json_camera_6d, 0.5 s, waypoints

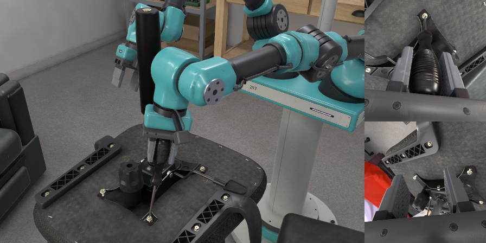R -166 -109 1078, -33 93 17, 73 14 67, 49. L -46 71 800, -19 90 40, -98 -13 -17, 34. Camera 1450, 0 -85 -53
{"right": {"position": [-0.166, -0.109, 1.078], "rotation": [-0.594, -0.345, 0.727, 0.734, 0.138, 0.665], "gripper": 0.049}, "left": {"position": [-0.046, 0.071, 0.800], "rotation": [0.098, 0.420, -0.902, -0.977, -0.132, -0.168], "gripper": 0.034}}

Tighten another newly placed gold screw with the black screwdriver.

{"right": {"position": [-0.166, -0.109, 1.078], "rotation": [-0.594, -0.345, 0.727, 0.734, 0.139, 0.665], "gripper": 0.049}, "left": {"position": [-0.046, 0.071, 0.799], "rotation": [0.903, 0.320, -0.288, -0.384, 0.297, -0.874], "gripper": 0.000}}
